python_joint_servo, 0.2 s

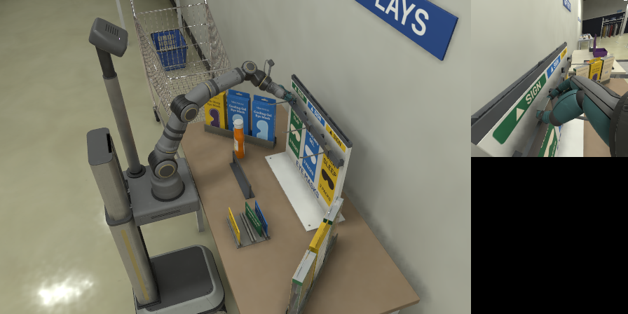R joints -7 22 13 66 117 -67 -40, 636 20 390, 81 0 -59, 1 -100 0, 13, tips 14 21 104, 13 55 105, 5 38 53. Torso joints 577. Base. Camera 12 -1238 1344, 21 70 -68, 95 -30 -3
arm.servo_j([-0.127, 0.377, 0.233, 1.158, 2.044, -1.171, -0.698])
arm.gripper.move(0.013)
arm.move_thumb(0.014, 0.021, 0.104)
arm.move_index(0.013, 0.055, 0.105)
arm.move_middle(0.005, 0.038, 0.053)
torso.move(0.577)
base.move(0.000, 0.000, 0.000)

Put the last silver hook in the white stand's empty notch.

arm.servo_j([-0.127, 0.377, 0.231, 1.172, 2.039, -1.161, -0.686])
arm.gripper.move(0.000)
arm.move_thumb(0.015, 0.037, 0.100)
arm.move_index(0.015, 0.040, 0.100)
arm.move_middle(0.005, 0.037, 0.053)
